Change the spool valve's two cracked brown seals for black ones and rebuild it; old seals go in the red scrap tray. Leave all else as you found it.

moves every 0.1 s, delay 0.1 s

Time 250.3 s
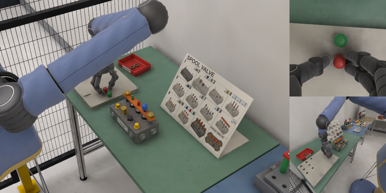C539 R448787624500600500417500444028t500474676i515524678m485525678e502646548

hold
Rt500505500i500495500m500495500
Rt500505500i500495500m500495500
Rt500505500i500495500m500495500
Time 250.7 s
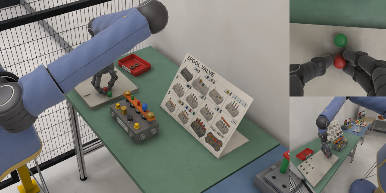C539 R448787624500600500417500444017t500480677i515519678m485520678e502646548

Rt500501500i500499500m500499500
Rt500505497i500496498m500496498
Rt500511495i500492496m500492496
Rt500514494i500490496m500490496
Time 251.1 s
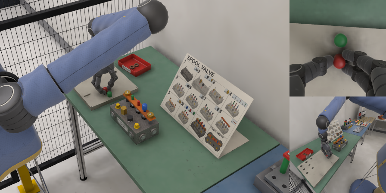C539 R448787624500600500417500444013t500482676i515517678m485518678e502646548

hold
R499495500m500490496
R499489500e499493497
R498482500e499488494
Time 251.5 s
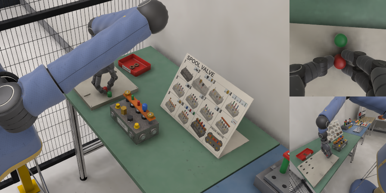C539 R448785624500600500417500444012t500483676i515516677m485518678e502645548

R498477500e499487493
R498479500e499489494
R499485500e499492496
R499492500
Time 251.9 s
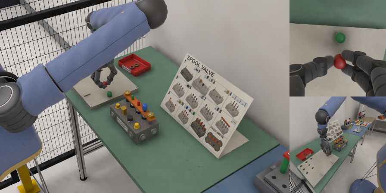C539 R448777624501600500417501444012t500483676i515516677m485518678e501639545

hold
hold
R502496495
R508492489
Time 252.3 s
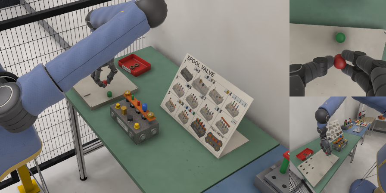C539 R448776624500600500417500444012t500483676i515516677m485518678e501638544

R516486480500500501500
R523481472e514488462
R527477465
R529475463
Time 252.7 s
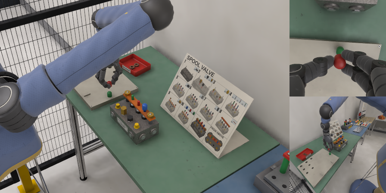C539 R458768612500600501417500444012t500483676i515516677m485518678e507633528

R530475463
R530476463e509487449
R531477462499500499500e507487448
R531479461e508492447
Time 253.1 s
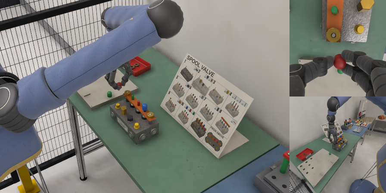C539 R472758596500600501417500444012t500483676i515516677m485518678e512627504

R532485460e508497447
R533490460e507501448
R531494462e506504452
R527497467e505506459
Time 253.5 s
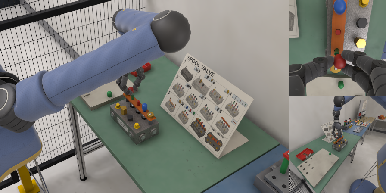C539 R486754578500600501417500444012t500483676i515516677m485518678e515627481

R517504478e504508475
R508509490e504509490
R502507497e503506499
R499502500
